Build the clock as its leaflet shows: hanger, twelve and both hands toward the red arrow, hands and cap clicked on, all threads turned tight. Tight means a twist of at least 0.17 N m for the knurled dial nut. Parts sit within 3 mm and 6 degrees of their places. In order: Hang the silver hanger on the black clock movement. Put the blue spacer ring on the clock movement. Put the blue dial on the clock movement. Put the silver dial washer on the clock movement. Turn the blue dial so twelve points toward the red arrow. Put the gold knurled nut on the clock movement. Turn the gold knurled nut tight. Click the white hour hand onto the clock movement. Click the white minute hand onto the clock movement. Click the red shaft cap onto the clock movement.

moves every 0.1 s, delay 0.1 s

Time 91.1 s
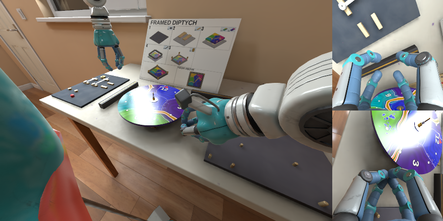C539 R513550300457571556579500561002t500493622i509500622m500508622r492500622e587518219 L445537372500600499510501600037t500527623i524500623m500476623r476500623e391462329 E542539

R498500502i500500502 L477502520501456500500
R497500501 L476503521501456501500
R498500501 L477504521500456501500
R498500502 L477504521500456500500
R498500502 L476505521500456500500
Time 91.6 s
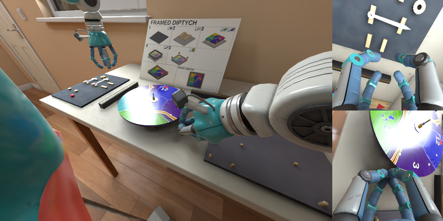C539 R513550301457571556579500561005t500491623i509500624m500509623r491500623e586518220 L432539384500600500432500573036t500525623i525500623m500475623r475500623e390464329 E542539

R498500502 L476507522500456500500
R498500502 L476511522500457500500
R498500502 L475514523500458501500
R498500501 L477517521500464501500
R498499501 L481518517501473501500
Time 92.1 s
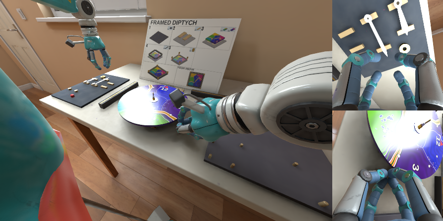C539 R512551302457571556579500561005t500491623i509500624m500509623r491500623e585518221 L419545397501600499400501499036t500525623i525500623m500475623r475500623e394471332 E542539

R498499501 L487514510501484500500
L494509504500493500500
L498504501
hold
R500499500
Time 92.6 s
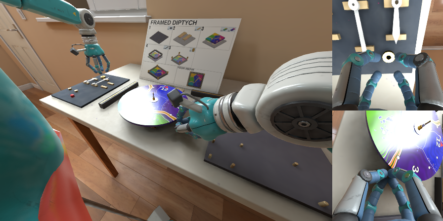C539 R511551303457571556579500561005t500491623i509500624m500509623r491500623e584518222 L413552402500600499404500471036t500525623i525500623m500475623r475500623e398478334 E542539

hold
hold
hold
R499499500
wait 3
L498502499
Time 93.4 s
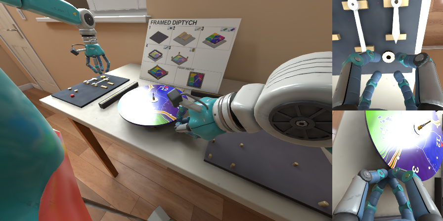C539 R511551303457571556579500561005t500491623i509500624m500509623r491500623e584518222 L413552402500600500404500472036t500525623i525500623m500475623r475500623e398478334 E542539

R499499500 L498506499
R499499501 L498510499
L498513499
R499498500 L499512499
L499508499
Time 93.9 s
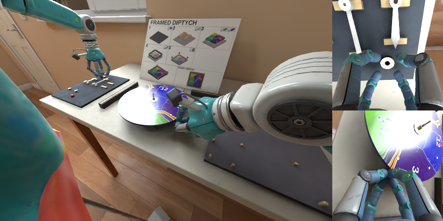C539 R511551304457571556579500561005t500491623i509500624m500509623r491500623e584518222 L413557402500600499404500472036t500525623i525500623m500475623r475500623e398481334 E542539

R499499501 L499503500
R499499501 L500500500
hold
R499499500
hold
R498499500i501500500
L500501499
